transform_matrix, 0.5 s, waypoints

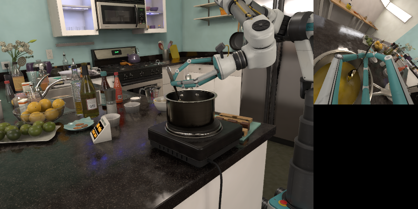R 724 -107 227, 77 -56 -29, -55 -83 14, 0, tips 0 -8 198, 3 2 198, -3 2 199. Base. Camera 1134 529 371, -45 -85 -28, -87 48 -5
matrix: 0.322 -0.547 0.773 0.724 -0.052 -0.825 -0.563 -0.107 0.945 0.141 -0.294 0.227; gripper: 0.000; thumb: 0.000 -0.008 0.198; index: 0.003 0.002 0.198; middle: -0.003 0.002 0.199
base: 0.000 0.000 0.000

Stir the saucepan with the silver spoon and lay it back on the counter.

matrix: 0.351 -0.541 0.764 0.719 -0.232 -0.841 -0.489 -0.072 0.907 -0.006 -0.421 0.220; gripper: 0.041; thumb: 0.000 0.015 0.188; index: -0.028 -0.016 0.180; middle: 0.028 -0.016 0.180
